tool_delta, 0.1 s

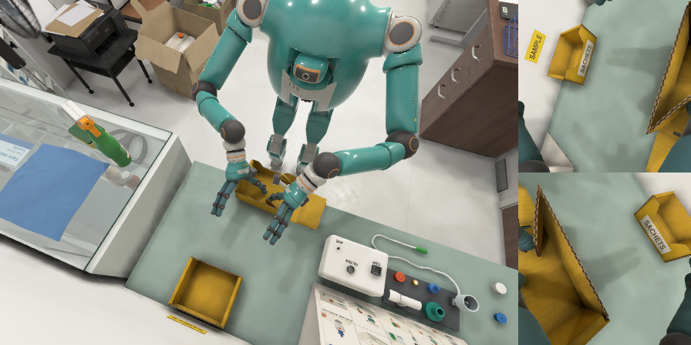R -47 749 256, 12 65 -75, -72 -47 -52, 126, tips 0 -101 127, 12 101 130, -12 102 129. L 28 710 197, -66 59 -46, 4 65 76, 126, tips 0 102 125, 12 -102 129, -12 -102 129. Base. Camera 1651, 1 90 44, 100 -1 0

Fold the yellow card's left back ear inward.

R493494507496499496500t500495496i500501499m500501500 L502492449500500500500t500501499i500499499m500500500 B500500500
